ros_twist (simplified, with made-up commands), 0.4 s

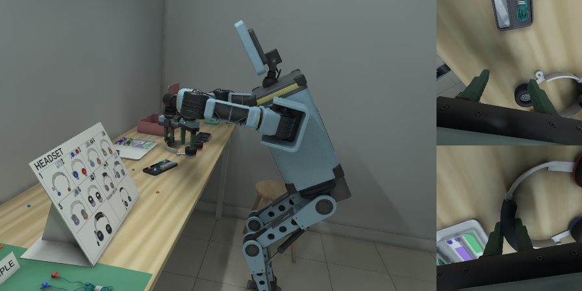R 625 -128 45, 1 1 -100, -99 10 -1, 21. L 483 33 88, 0 0 -100, 74 -67 0, 70. Base. Camera 125 1550 586, 13 -94 -30, -98 -17 10

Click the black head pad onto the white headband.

right_twist: {linear: {x: 0.007, y: 0.001, z: -0.006}, angular: {x: 0.00, y: 0.00, z: 0.00}}
right_gripper: {position: 0.000}
left_twist: {linear: {x: 0.000, y: 0.000, z: 0.000}, angular: {x: 0.00, y: 0.00, z: 0.00}}
left_gripper: {position: 0.070}
cmd_vel: {linear: {x: 0.000, y: 0.000}, angular: {z: 0.000}}
